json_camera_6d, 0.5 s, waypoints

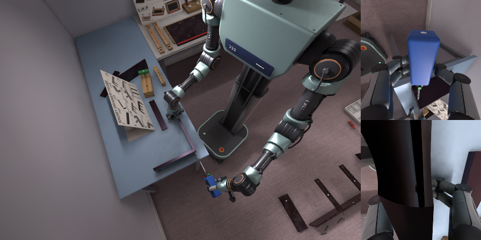R -33 -26 1150, 7 41 91, -91 41 -11, 9, tips 0 -15 129, 12 11 130, -12 11 130. L 174 354 898, -42 34 84, -84 20 -50, 35, tips 0 26 145, 12 -26 146, -12 -26 146. Base. Camera 1043, -7 -41 -91
{"right": {"position": [-0.033, -0.026, 1.150], "rotation": [0.417, 0.817, -0.399, -0.906, 0.407, -0.114], "gripper": 0.009, "thumb": [0.000, -0.015, 0.129], "index": [0.012, 0.011, 0.130], "middle": [-0.012, 0.011, 0.130]}, "left": {"position": [0.174, 0.354, 0.898], "rotation": [0.337, 0.920, -0.203, -0.843, 0.198, -0.501], "gripper": 0.035, "thumb": [0.000, 0.026, 0.145], "index": [0.012, -0.026, 0.146], "middle": [-0.012, -0.026, 0.146]}, "base": [0.000, 0.000, 0.000]}

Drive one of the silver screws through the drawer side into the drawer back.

{"right": {"position": [-0.025, -0.024, 1.169], "rotation": [0.415, 0.819, -0.397, -0.905, 0.417, -0.085], "gripper": 0.000, "thumb": [0.000, 0.007, 0.112], "index": [0.012, -0.008, 0.118], "middle": [-0.012, -0.008, 0.118]}, "left": {"position": [0.169, 0.350, 0.901], "rotation": [0.337, 0.919, -0.203, -0.843, 0.199, -0.500], "gripper": 0.020, "thumb": [0.000, -0.012, 0.126], "index": [0.012, 0.007, 0.131], "middle": [-0.012, 0.007, 0.131]}, "base": [0.000, 0.000, 0.001]}
